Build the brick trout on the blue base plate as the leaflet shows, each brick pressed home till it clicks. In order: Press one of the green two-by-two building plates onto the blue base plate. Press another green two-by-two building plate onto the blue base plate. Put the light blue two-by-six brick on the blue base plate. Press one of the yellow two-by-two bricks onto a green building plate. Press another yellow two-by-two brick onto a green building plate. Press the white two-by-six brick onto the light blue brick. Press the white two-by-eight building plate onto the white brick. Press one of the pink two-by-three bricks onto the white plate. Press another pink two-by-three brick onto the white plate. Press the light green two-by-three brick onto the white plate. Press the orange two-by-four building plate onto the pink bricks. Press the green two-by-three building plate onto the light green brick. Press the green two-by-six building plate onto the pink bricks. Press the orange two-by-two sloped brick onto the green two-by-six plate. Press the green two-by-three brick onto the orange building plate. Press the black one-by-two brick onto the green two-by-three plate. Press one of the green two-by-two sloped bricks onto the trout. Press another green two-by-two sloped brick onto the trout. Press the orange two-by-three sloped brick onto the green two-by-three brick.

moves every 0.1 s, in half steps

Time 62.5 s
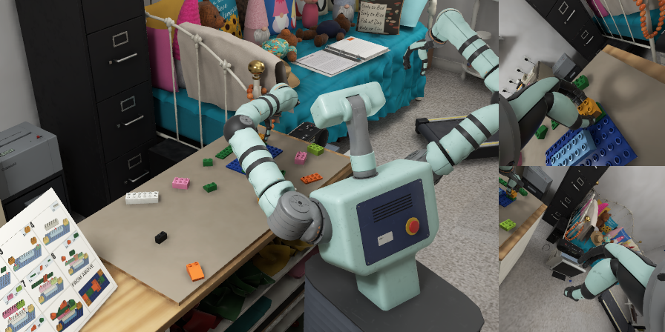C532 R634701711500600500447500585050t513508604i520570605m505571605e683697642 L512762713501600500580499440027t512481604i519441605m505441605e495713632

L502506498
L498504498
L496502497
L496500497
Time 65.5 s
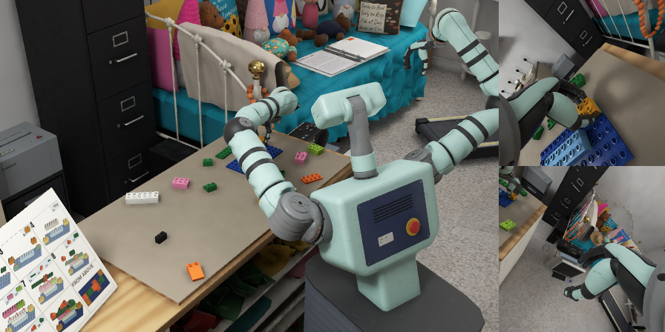C532 R634701711499600500447500585050t513508604i520571605m505571605e687709660 L512764713501600501580500440025t512480604i521442605m505442604e494714633

Re489532553
Re489526547
Re491520537
Re491514527
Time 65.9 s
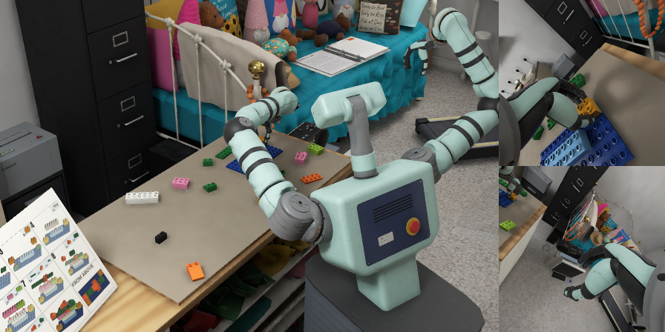C532 R634701711499600500447500585050t513508604i520571605m505571605e685715669 L512764713501600500580500440025t512480604i521442605m505442604e494714632

hold
R495500497e495508515 L500510498t503477493i498512497m500511497
R482504488500496500500 L500502498t501494499i500503499m500503499
R467508479500492500500 L500496498t500501500i500499500m500499500
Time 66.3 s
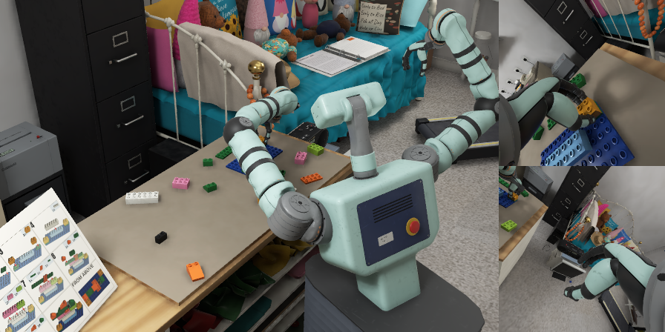C532 R632701710500600500446500584050t513508604i520571605m505571605e684716672 L512764713501600500580499440026t512481604i520442605m505442605e494714632

R453514468500488500500 Lt500501500i500498500m500499500
R439518457500484500500 L501498496t500501500i500498500m500498500
R427522447500482500500 Lt500501500i500497500m500497500
R416526440500480500500 L499492496t500507500i500493500m500493500
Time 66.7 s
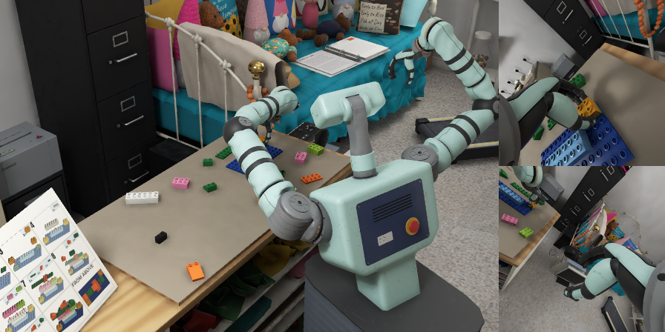C532 R622706703500600500438500579050t513508604i520571605m505571605e683716673 L512764713501600500580499440031t512483604i520439605m505439605e494714632

R412530440498478502500 L499478496t501510500i500490500m500488500
R412532440498478502500 L492468490500502498500i500492500m500492500
R412534440500478502500 L474468475500508500500t501505500
R412534440500478502500 L452476456500514500500
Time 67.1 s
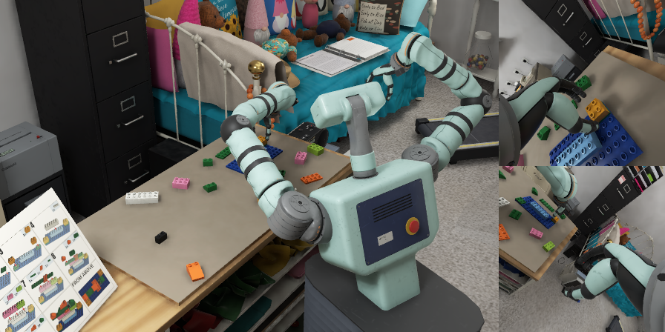C532 R601714690500600501426500567050t513508604i520571605m505571605e675716682 L509759711501600500578499437050t513492604i520430605m505429605e491711629

R410534439498478502500e437494551 L434482442500516500500
R410534439498478502500 L423488434500520500500m501500500
R412536440498478502500 L420490429498522500500
R414538440498478502500 L422492429498520500500t500499500e431508417
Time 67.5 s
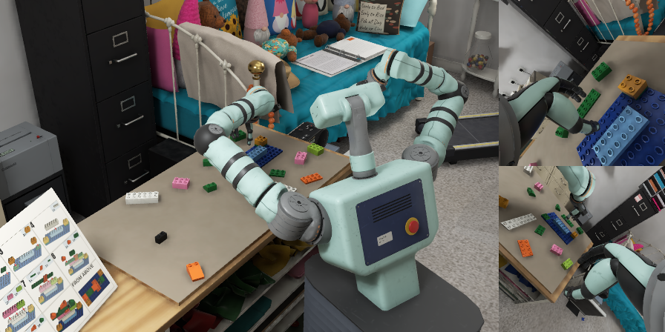C532 R584722678501600500417500555050t513508604i520571605m505571605e660714693 L496756699501600500569500428051t513493604i520429605m505429605e473711613

R416538440500478502500 L422494429498520500500
R416538442500478502500 L422496429498522500500
R414540442500478502500 L422496429498522500500
R414540442498478502500e383520526 L420498429498520500500
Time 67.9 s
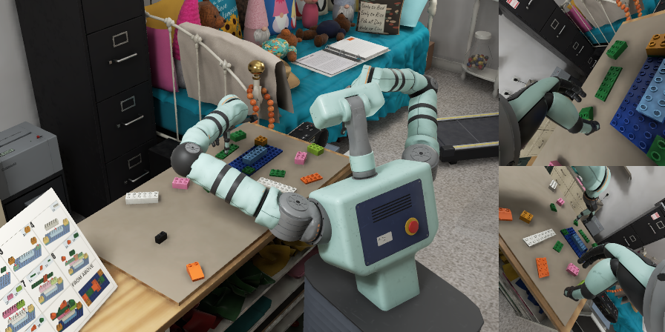C532 R562732665501600501408500539050t513508604i520571605m505571605e637713700 L476755682501600500555499416050t513492604i520429605m506429605e461714593

R416540442498478502500e380528519 L422498431500520500500
R418542443500478502500e390530509 L424498432500520500500
R418544443500480502500e396528500 L424500430498522500500
R418544443500480502500e396536491 L424500430498522500500
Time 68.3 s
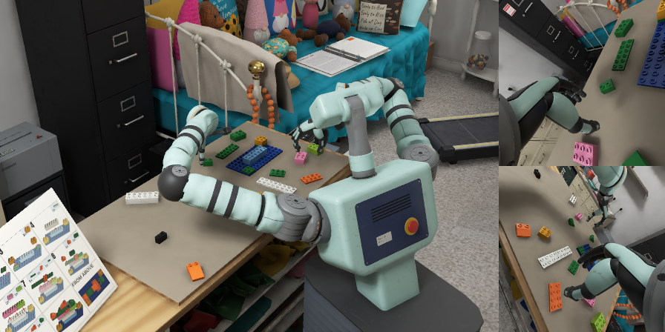C532 R544741653501600500403501524050t513508604i520571605m505571605e612716702 L459756667501600500540500409050t513492604i520429605m506429605e455719572

R418546443500478502500e396552488 L424504432500520500500
R419544445499478504500e404556481 L423504434500520500500
R419546447497480504500e409566476 L426504432500522500500
R424544450498480502500 L428504433500522502500
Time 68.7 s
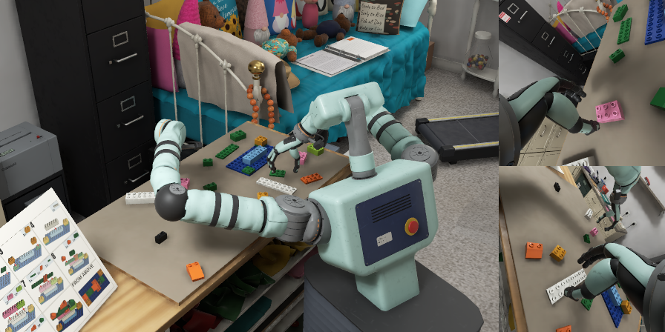C532 R525752640501600500400501509050t513508604i520571605m505571605e590726697 L441757652501600500525500403050t513492604i520429605m506429605e456722557

R436538455500482502500 L426506432500522502500
R448530463499488504500 L429508435498520500500
R464522475499492504500 L440506445500516502500
R478512486500494502500 L454506456500514502500
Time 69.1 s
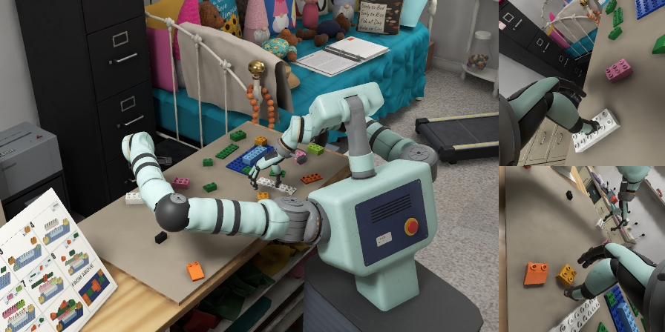C532 R513759632501600500400501498050t513508604i520571605m505571605e579734691 L425759639501600501511500401050t513492604i520429605m506429605e457723549

R491504494 L469504469498510502500
L481502482500506500500
L492500490
hold
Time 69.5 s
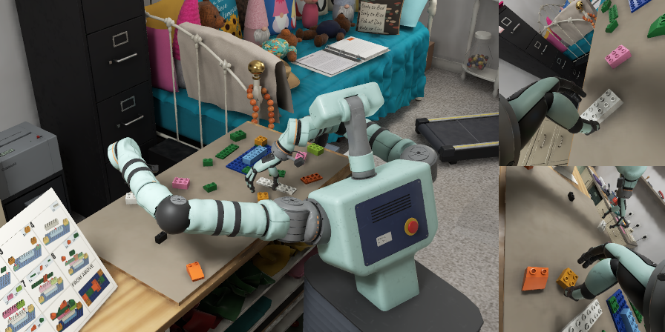C532 R511760632501600500400501497050t513508604i520571605m505571605e578735690 L420761634501600501505500400050t513492604i520429605m506429605e457723548

hold
hold
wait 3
L506496501
L508496502
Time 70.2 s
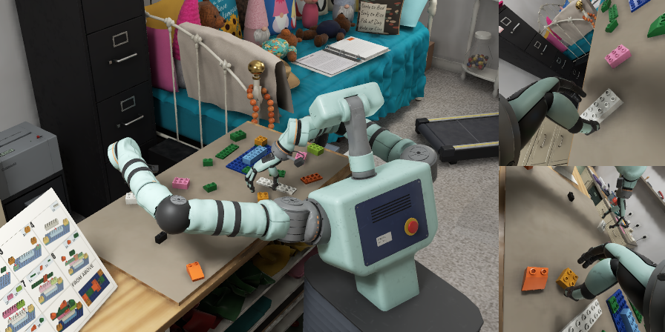C532 R511760632500600500400500497050t513508604i520571605m505571605e578735690 L420761634501600500505500400050t513492604i520429605m506429605e457723548

L506494501
hold
hold
hold
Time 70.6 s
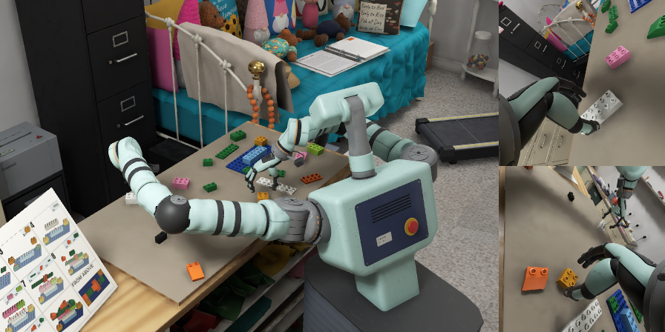C532 R511760632500600500400500497050t513508604i520571605m505571605e578735690 L420760634501600500505500400050t513492604i520429605m506429605e457723548

R502510500498498502500t500507500i500495500m500495500
R504522503t500512500i500489500m500489500
R504526501t500513500i500488500m500488500e502536502
R504522499t500511500i500488500m500488500
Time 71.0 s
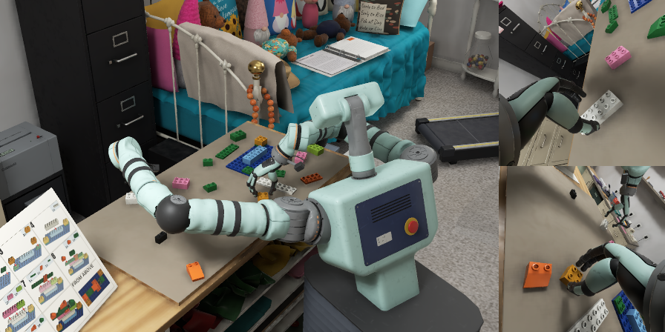C532 R511765632500600499400500496029t513519604i520560606m505560605e578740691 L420760634501600500505500400050t513492604i520429605m506429605e457723548

R502516498t500503500i500498500m500499500
R502510498t500504499i500497499m500498499
R504510499m500499499
Rt501506499
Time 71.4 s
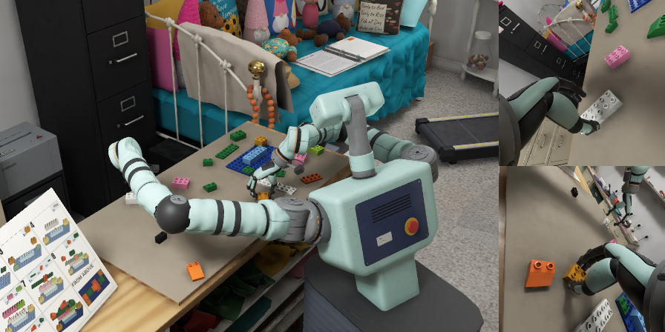C532 R511767632500600499400500496028t513520604i520560605m505560605e578742691 L420761634501600500505500400050t513492604i520429605m506429605e457723549

Rt501507498i499496499m500496499
Rt501508498i499495499
Rt501509498m500495499
Rt501510498i499494499
hold
Rt501511497i499493498m500494498
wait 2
R504482501
R503466507500504500500
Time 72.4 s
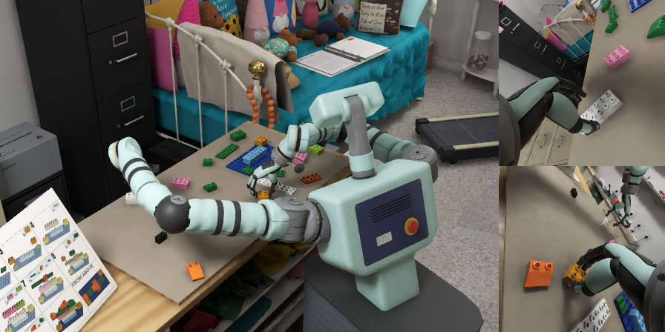C532 R511766632500600499400500496027t513520604i520560605m506560605e578741691 L420761634501600500505500400050t513492604i520429605m506429605e457723548

R495464524500514500500
R489472545500524500500
R486480562500530500500
R481482574502536500500e514488511
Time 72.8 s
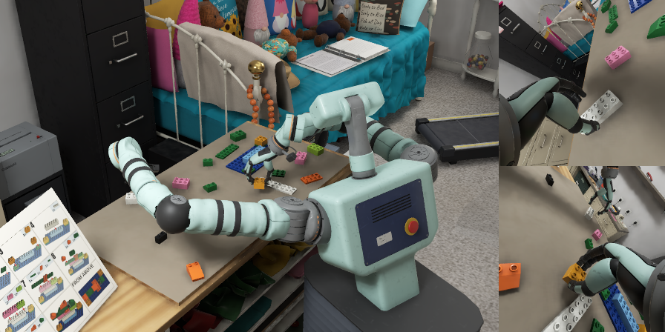C532 R508760644500600499401500516027t513520604i520560605m506560605e581735693 L420760634501600500505500400050t513492604i520429605m506429605e457723548

R481486576502538500500
R481490576500538500500
R481492576500538500500
R483496574502538500500
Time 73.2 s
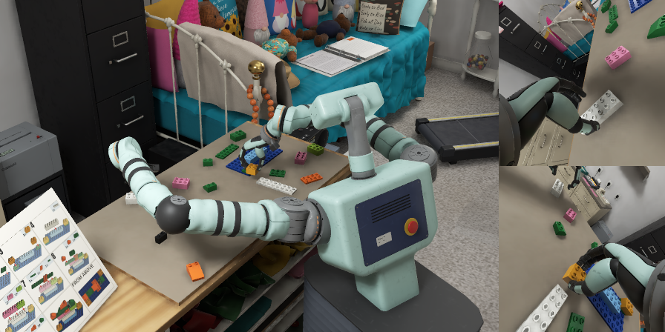C532 R504759659500600499409501541027t513520604i520560605m506560605e583732694 L420760634501600500505500400050t513492604i520429605m506429605e457723548

R485500564502532502500
R488504551502526502500
R493510533502518500500
R499512516502508500500
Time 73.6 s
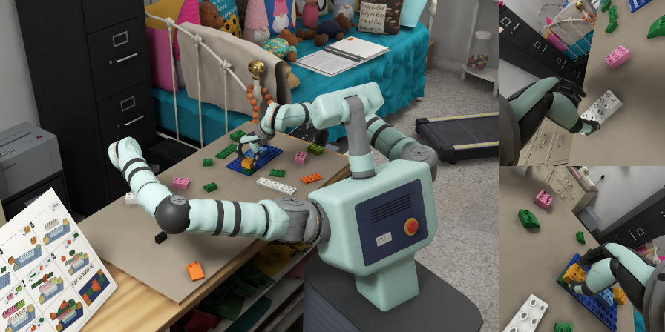C532 R501761671500600499419500559027t513520604i520560605m506560605e584731694 L420761634501600500505500400050t513492604i520429605m506429605e457723548

R501508506
hold
hold
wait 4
R505498495500502500500
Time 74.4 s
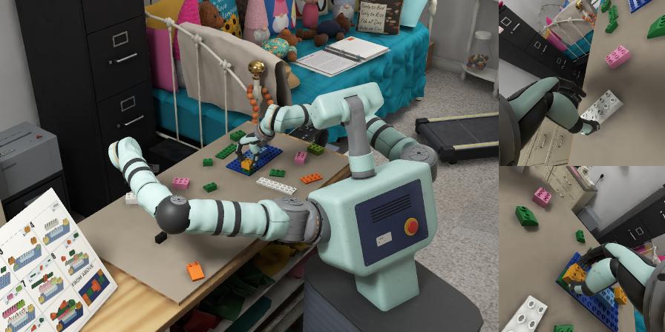C532 R500762671500600500419500559027t513520604i520560605m506560605e584732694 L420760634501600500505500400050t513492604i520429605m506429605e457723548

R505502493
R503502495500502500500
R502502498
R502502502
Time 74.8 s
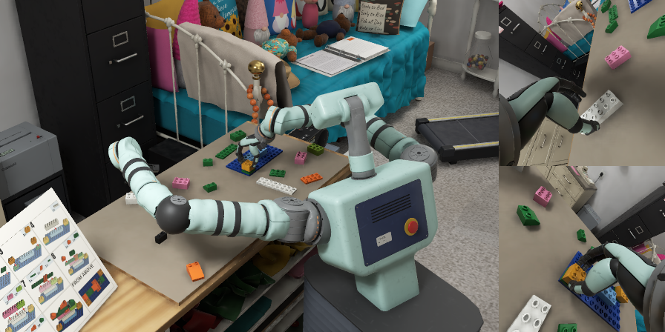C532 R501763671500600500420500560027t513520604i520560605m506560605e584732694 L420760634501600500505500400050t513492604i520429605m506429605e457723548

R501502504
R502500500
Ri500495500m499495499
R505498497
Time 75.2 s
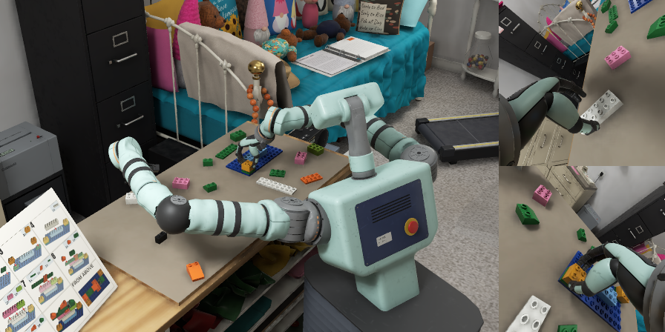C532 R500763671500600500420500560027t513520604i520559605m506560605e584732694 L420760634501600500505500400050t513492604i520429605m506429605e457723548

hold
hold
R502498498
hold
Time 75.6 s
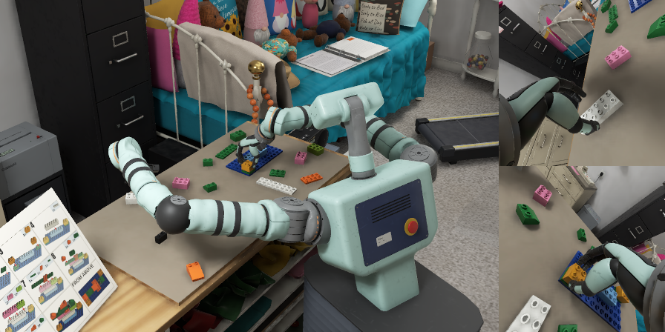C532 R501763671500600500420500560027t513520604i520560606m505560605e584732694 L420761634501600500505500400050t513492604i520429605m506429605e457723548

hold
Rt503520494i499489497m500490496
Rt504530488i498483495m500484494
R504502499t504531488
R504508499t504532487i498483495m499483494
R502512498
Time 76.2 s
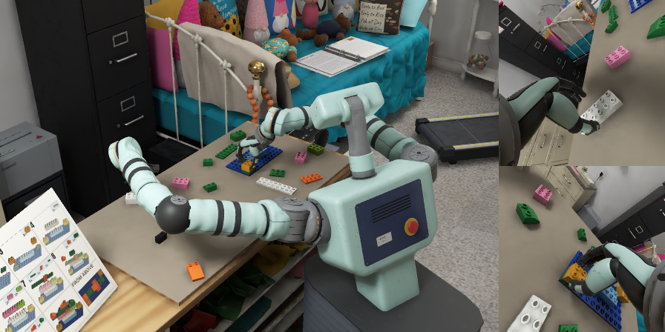C532 R501764671500600500420500560025t513521604i520559605m506559604e584732694 L420760634501600500505500400050t513492604i520429605m506429605e457723548

R502516498i498482495
R504516499
R502514498 L502498500
hold
hold
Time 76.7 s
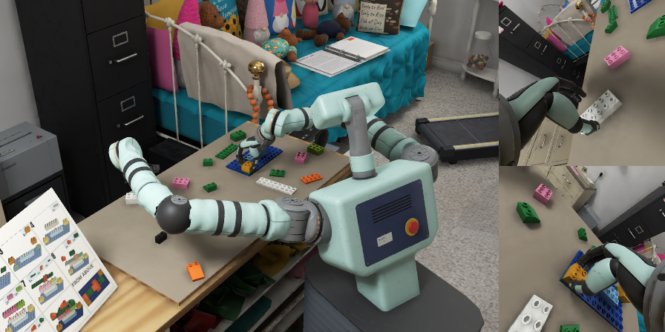C532 R501764671499600500420499560025t512521604i521559605m505559604e584733694 L420761634501600500505500400050t513492604i520429605m506429605e457723549

R502504498t503524491i498487496m500488496 L504508501498500502500t500497500i500503500m500502500
R502498498t501509498i499495499m500496499 L506518499t500491500i500509500m500508500
R502496498t500499500i500501500m500501500 L504522499500498502500t500488500i500512500m500512500
Rt500499500 L503520496t500488500i500512500m500512500
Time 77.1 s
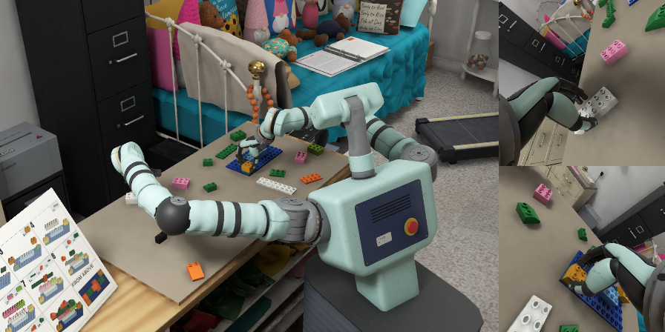C532 R500764671500600500420500560027t512520604i520560605m505560605e583733694 L421765634500600499506499400036t513485604i520437605m506436605e457724548

Rt500499500i500502500m500502500 L505512497t500499500i500502500m500502500
R504496499t500499500i500502500m500502500 L504506499t500497500i499501500m499500500
R504488499t500494500i500506500m500506500e496506497 Lt501492498i499503499m499502499
R502478498t501490500i500509500m500509500 Lt501487497i499506498m500505498
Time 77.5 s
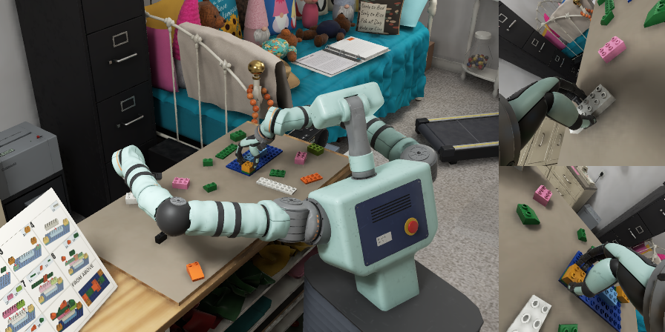C532 R501763671500600500420500560036t512516604i520565605m505565605e583733694 L421767634499600499506499400028t513481604i520440605m505440605e457724547

R502472500t501492500i500506500m500507500 Lt501489497
R504470501m500502500 Lt501488497i499508498m500507498
R504478499 Li499508499
hold
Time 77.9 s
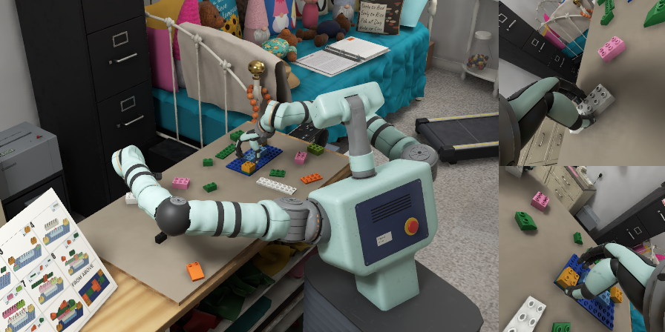C532 R501758671500600500420500560046t513510604i520569605m505569605e583730693 L421767634499600499506499400027t513480604i520441605m505441604e457724547

hold
R502498500
hold
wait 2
Rt500498501i499503501m500496499
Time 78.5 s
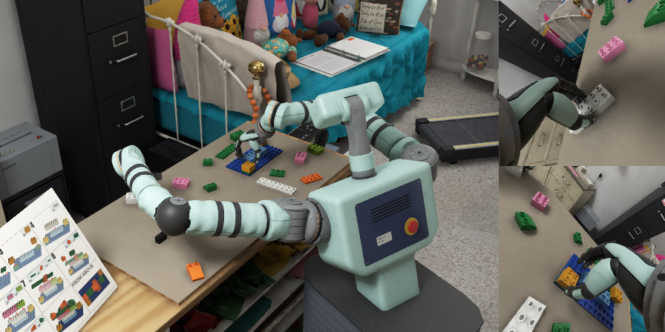C532 R501758671500600500420500560047t513510604i520569605m505569605e583730693 L421767634499600499506499400027t513480604i520441605m505441605e457724547

Rt500492501i497509501m499483491
Rt500485501i495516500m499472476
Rt500483499i495515498m500473463
Rt500487498i495510497m501485467
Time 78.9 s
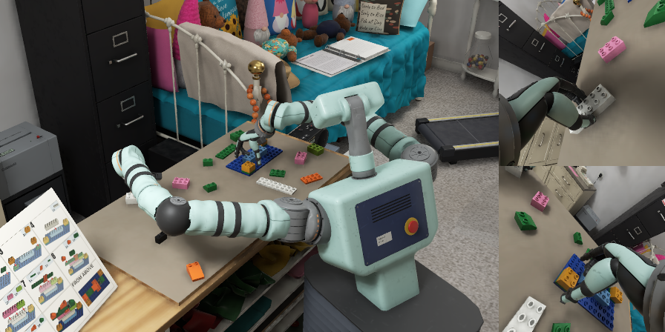C532 R501758671500600500420500560055t513496605i516585606m504541582e583730693 L421767634499600499506499400027t513480604i520441605m505441605e457724547

Ri498504498m500495482
Ri498504499m501498494 Lt500488498
Rm500500498
R504496499t500503501i499497501 L502494498
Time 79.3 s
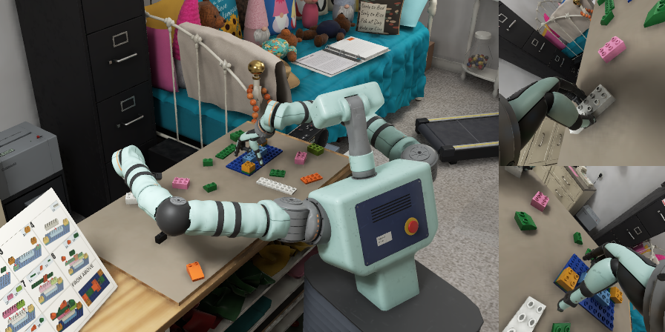C532 R501758671500600500420500560059t513489603i513587605m505536564e583730693 L421767634499600499506499400027t513481604i520441605m505441605e457724547

R517492497500496500500t500508501i499490497 L504480501
R534486494500492500500t500511498i500485491 L509464504500498500500
R550482494500490500500t500511493i500488488 L531460518500492500500
R565480492500486500500t500511488i501491489 L553462533500486500500
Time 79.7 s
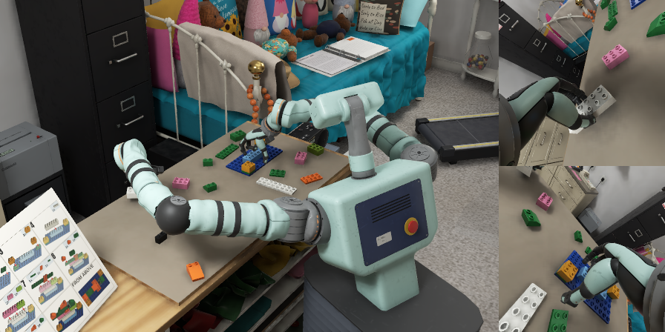C532 R507756670500600500417500556041t513501602i513572597m505537563e588728696 L423762636500600499509499400027t512481605i520441605m505441605e458723548

R581478492500482500500t500510488i500497494 L572464547500480500500
R594478488498480498500t500504493i500497497 L587466556502476500500
R600480487498478498500t500504496e576506529 L592474559502474500500
R600484487498476498500t500501500i500498500m500500499 L592480561500474500500e491488555
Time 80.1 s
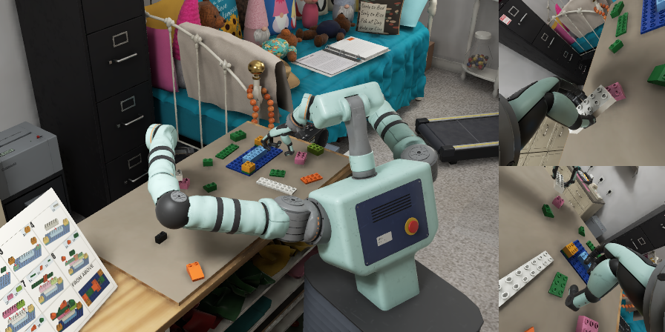C532 R523753668499600500411499545031t513509592i513568591m505537563e604728703 L438756646499600500524500403027t512481605i520441605m505441605e457722552

R598490487498476498500t500504500i501495500m500500498 L592486561500474500500
R596494487498478498500t500501500i500499500m501500500 L594488561502474500500
R586496489500480498500t500501499i500501500m500500501 L594492561502474498500
R571498490498484498500m500500501 L594494560500474498500
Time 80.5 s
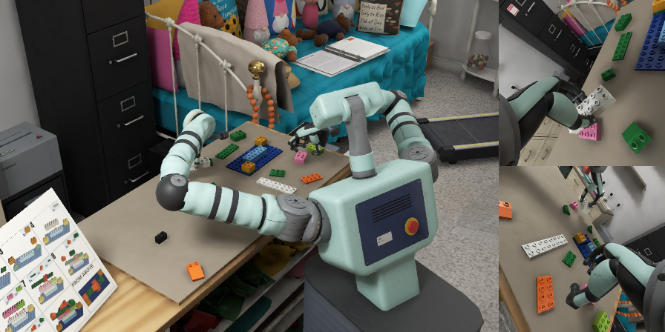C532 R544751665499600500404499529027t513512591i513565591m505537562e622729706 L459754660499600500542500409027t512481605i520441605m505441605e455719568

R553498492498488498500 L594496560500472500500
R534498494498492498500 L592498561500472500500
R517498497 L592500561502474500500
L592502561502474500500e548468607
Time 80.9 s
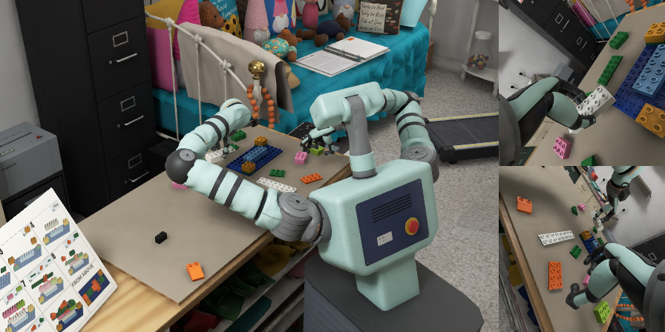C532 R554752664500600500402500521028t513512591i513567591m505537562e630730706 L481754675499600499562500422027t512481605i520441605m505441605e460713591

L592504559502474500500
L591504557502474500500
L580506550502478498500
L564506539500482498500
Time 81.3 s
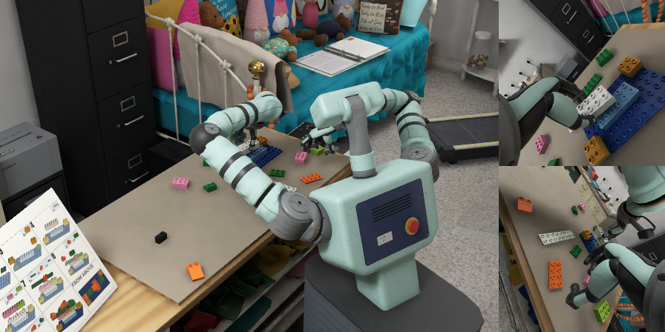C532 R554752664500600499402500521028t513512591i513567591m505537562e630730706 L501756688499600500576500435027t512481605i520441605m505441605e475707612

R501498496 L540510524500488500500
L520512510502494500500
L508508502
hold
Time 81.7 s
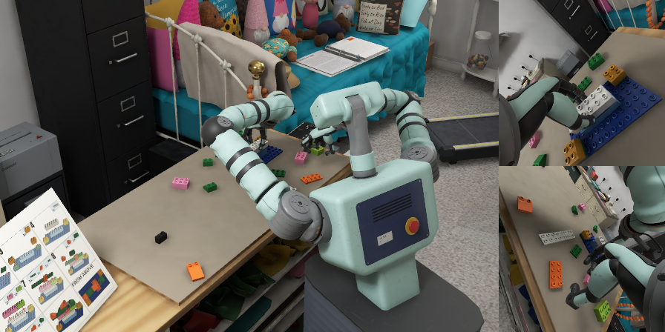C532 R554752664500600499402500521028t513512591i513567591m505537562e630730706 L507758692500600500580500440027t512481605i520441605m505441605e481706618

Lt501487497i500506499m499505499
hold
hold
hold
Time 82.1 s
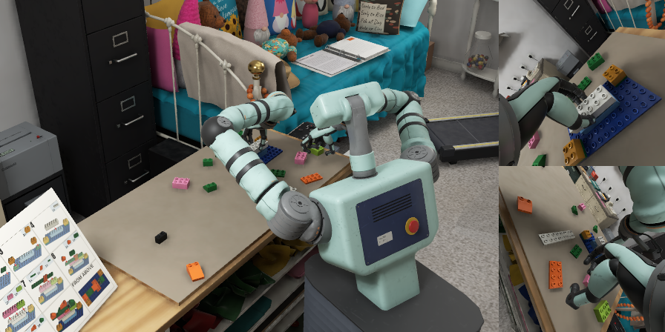C532 R554752664500600499402500521028t513512591i513567591m505537562e630730706 L507759692500600500580500440027t512481604i520441605m505441605e480706618

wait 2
R500496498 L498498498
R498496498 L497498495
hold
R498496498
